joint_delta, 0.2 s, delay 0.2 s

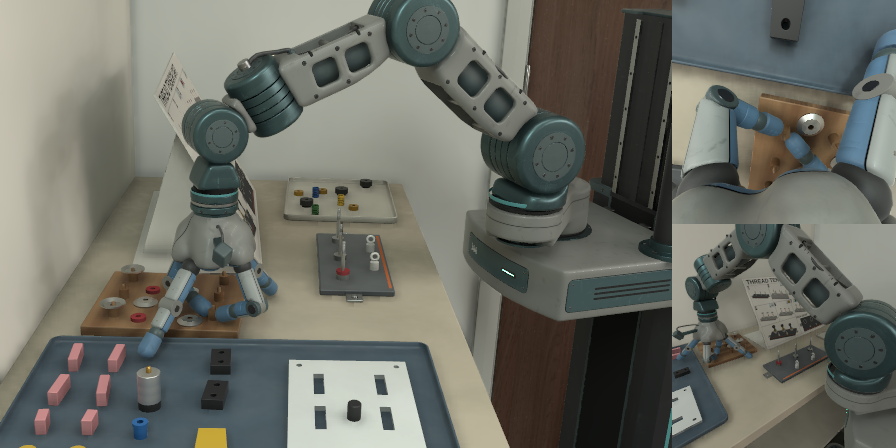R joints -46 45 42 81 -1 56 54, 641 132 3, 1 1 -100, 61 -79 0, 11, tips 0 -14 128, 125 0 138, 0 15 128, -125 0 138. Torso joints 549. Base. Camera 873 1170 504, -34 -89 -32, -94 34 4

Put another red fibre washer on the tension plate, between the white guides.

R500500500500500500500489t500505494i493500506m500491492r507500506 B500500500
